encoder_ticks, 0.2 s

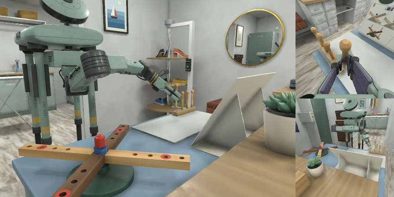R joints 15 107 -82 133 -123 68 80, 543 430 125, 49 62 -62, 78 -62 0, 10. Torso joints 592. Base. Camera 1254 -394 315, -74 64 -19, 65 76 0
2216,3265,1120,3563,647,2827,2958,10,592,0,0,2048

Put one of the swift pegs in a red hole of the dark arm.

2300,3264,1150,3598,665,2843,2958,0,592,0,0,2048
